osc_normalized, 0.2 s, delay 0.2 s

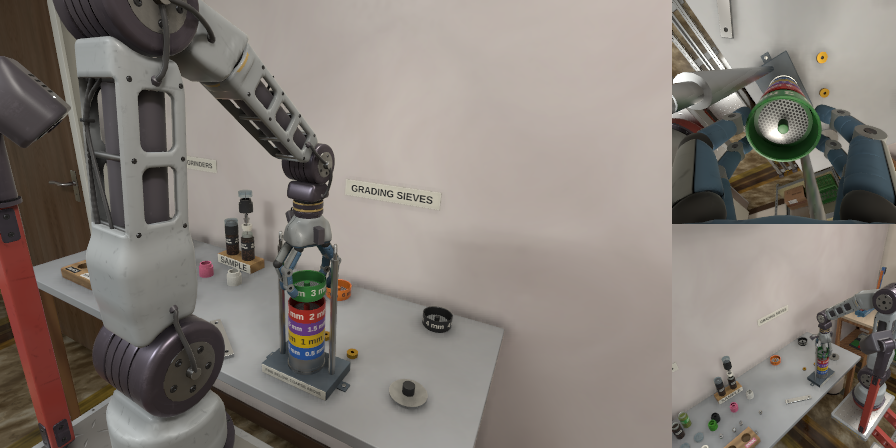R 606 -17 226, 0 0 -100, 89 -46 0, 68, tips 18 -42 146, 18 42 147, -18 40 146, -18 -41 146. Base. Camera 6 -414 599, 83 46 -32, 49 -87 3

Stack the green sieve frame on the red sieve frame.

[-0.003, -0.005, -0.059, 0.000, 0.000, 0.000, 0.15, 0.000, 0.000, 0.000, 0.000, 0.000, 0.000, 0.000, 0.000, 0.000, 0.000, 0.000, 0.000, 0.000, 0.000, 0.000]
